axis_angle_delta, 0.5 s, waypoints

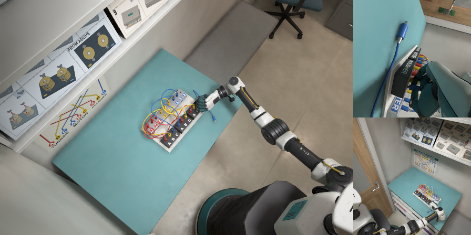R 694 -191 51, 79 42 -44, -46 89 1, 0, tips 11 38 104, 19 58 107, 6 45 63, -11 43 56, -22 42 51. Base. Camera 371 375 1272, 25 -32 -91, -72 -69 5

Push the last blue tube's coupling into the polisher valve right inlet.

position: -0.3 -0.1 -1.7; rotation: -0.40 0.90 -0.15 0.6; thumb: 1.0 2.2 -1.4; index: 0.5 -2.3 -1.6; middle: 0.0 0.0 0.0; ring: 0.0 0.0 0.0; little: 0.1 -0.1 0.0
base: 0.0 0.0 0.0
